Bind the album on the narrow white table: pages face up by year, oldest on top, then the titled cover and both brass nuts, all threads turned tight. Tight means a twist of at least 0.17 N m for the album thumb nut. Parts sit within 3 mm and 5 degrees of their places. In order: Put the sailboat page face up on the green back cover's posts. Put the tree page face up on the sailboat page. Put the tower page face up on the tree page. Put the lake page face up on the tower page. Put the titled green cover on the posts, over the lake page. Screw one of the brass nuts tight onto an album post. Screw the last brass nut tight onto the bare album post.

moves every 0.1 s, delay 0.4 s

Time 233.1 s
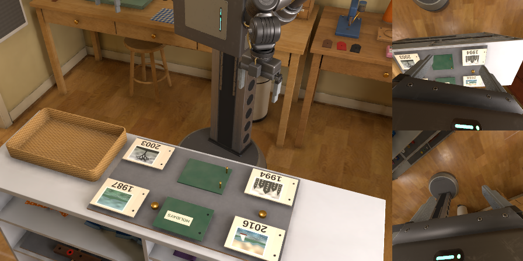C541 R408679652500600500422500562110e410600717 L546686510500600500578500438110e595606550

hold
B501500503
B503500511
B506500523
R500500498 L501501499 B508500535
B511500546
L502501499 B514501555
B517501564
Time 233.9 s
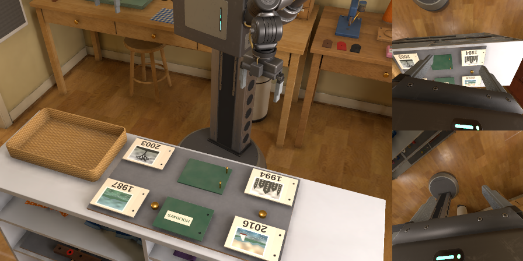C541 R408679650500600500421500561110e409600715 L548686510500600500579500439110e595606550

R500500499 B518501571
B519501576
R501500499 L501500500 B520502580
B521502583
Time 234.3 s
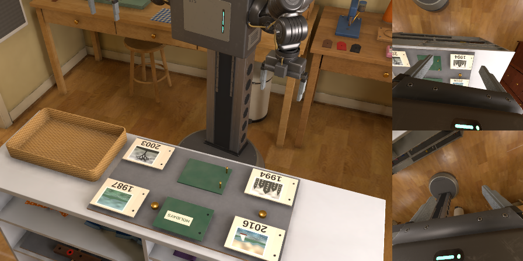C541 R409679629500600500413500550110e402600697 L567686510500600500587500451110e607606556

B521502583
B520502581
B520502578
B519502574
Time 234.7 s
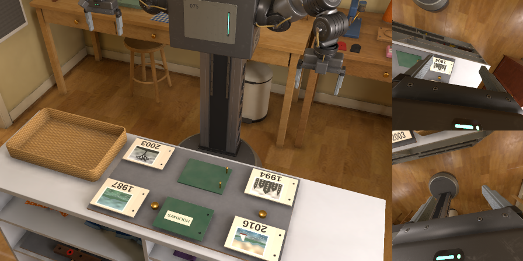C541 R416679596500600500404500529110e394600662 L597686515500600500596500471110e625606568

B518501568
B515501561
B513501554
B511501544
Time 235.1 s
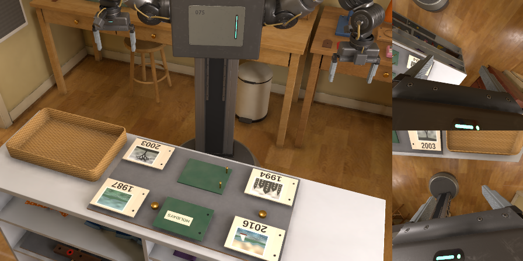C541 R431679564500600500400500506110e395600623 L626686528500600500600500494110e641606587

B508501532
R498500501 L499499500 B505501521
L498499499 B503501510
R498500502 L498499499 B508500495
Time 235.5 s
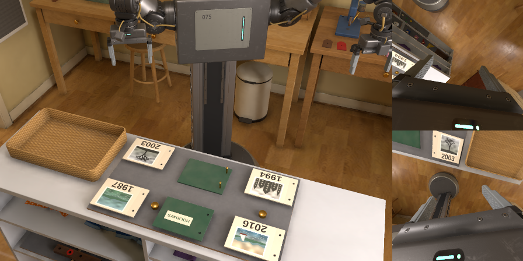C541 R446679544500600500401500489110e401600594 L645686541500600500599500511110e650606603

B520500479
L499501497 B535499462
R499502494 B548498448
L499503492 B558497437
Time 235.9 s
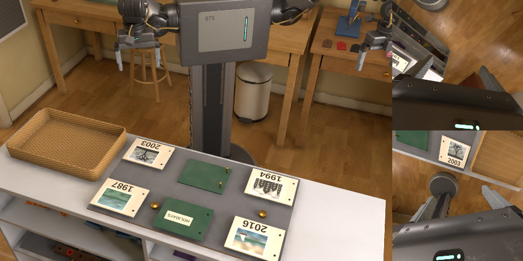C541 R451679539500600500401500484110e405600583 L650686545500600500599500516110e652606609

B562497434
B560497436
B555497440
B545498451
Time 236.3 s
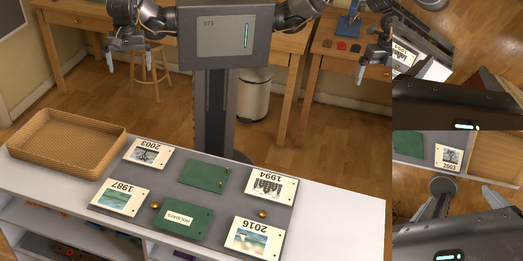C541 R443679532500600500400500495110e402600582 L641686517500600500600500505110e651606585

B531498466
B516499483
R502498504 L502498505
L503498506
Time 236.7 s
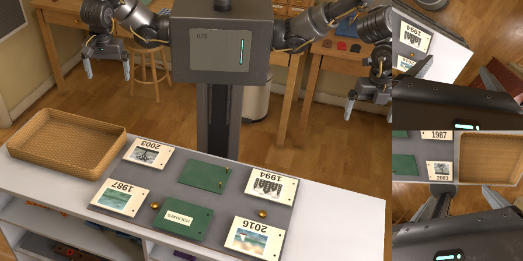C541 R427679523500600500401500512110e395600579 L619686473500600500599500488110e641606538

hold
hold
hold
R499501498
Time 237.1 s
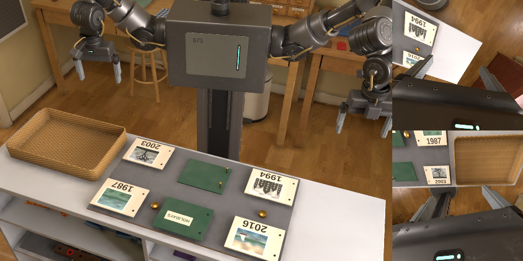C541 R423679521500600500401500517110e393600579 L612686463500600500599500483110e635606522

hold
hold
hold
hold
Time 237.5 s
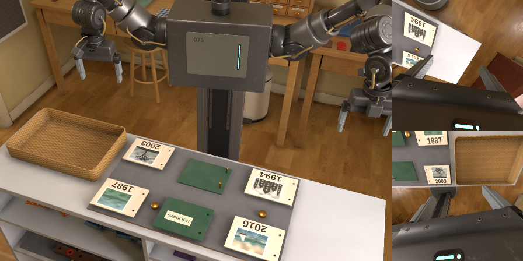C541 R423679521500600500401500516110e393600579 L613686464500600500599500484110e636606523

B500500500
L502500501
L506499503
L512499505499501501500
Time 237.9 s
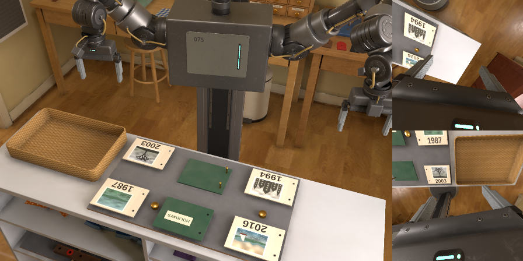C541 R423679522500600500401500516110e393600579 L613686464500600500599500484110e636606523

L517500507498502502500
L521501510498502503500
L525503513498503503500e521507522
L527505515497504503500e523509525
